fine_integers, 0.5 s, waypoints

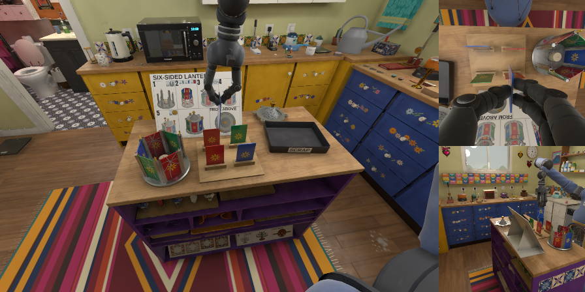R 670 -120 275, 1 13 -99, 10 99 13, 0, tips 0 -11 175, 15 8 177, -15 8 177. Camera 137 -20 555, 72 -13 -68, -18 -98 0
66982,-12044,27523,1613,31256,2002,0,0,-1080,17532,1517,784,17743,-1517,833,17704

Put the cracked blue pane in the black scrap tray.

72077,-30757,24034,2552,30831,4114,0,0,1719,15870,1517,-1499,16558,-1517,-1207,16626
